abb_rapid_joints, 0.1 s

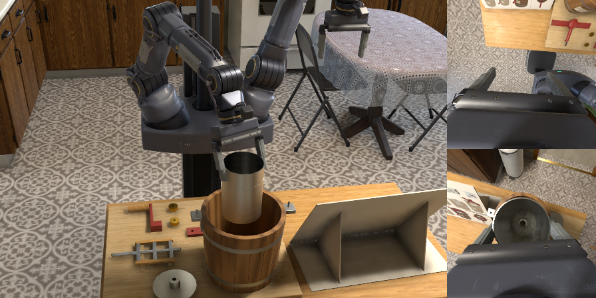R joints -33 49 -13 60 -11 54 4, 644 27 339, 41 17 -90, 38 -92 0, 103. L joints 8 -6 4 81 -20 103 -9, 327 361 505, 0 0 -100, 0 -100 0, 110. Torso joints 590. Base. Camera 1669 -175 1045, -84 12 -53, 14 99 2
T_ROB_R: MoveAbsJ [-32.9,49.4,-12.7,59.9,-10.8,53.7,4.4], vmax, fine, tool0;
T_ROB_R: g_MoveTo 102.7;
T_ROB_L: MoveAbsJ [7.6,-6.0,3.7,80.7,-20.1,103.1,-8.9], vmax, fine, tool0;
T_ROB_L: g_MoveTo 110.0;
Set_torso [590.0];
Set_base [0.0,0.0,0.0];

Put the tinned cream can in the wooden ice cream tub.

T_ROB_R: MoveAbsJ [-31.7,52.5,-12.7,66.3,-11.0,43.9,5.4], vmax, fine, tool0;
T_ROB_R: g_MoveTo 92.6;
Set_base [0.0,0.2,0.0];
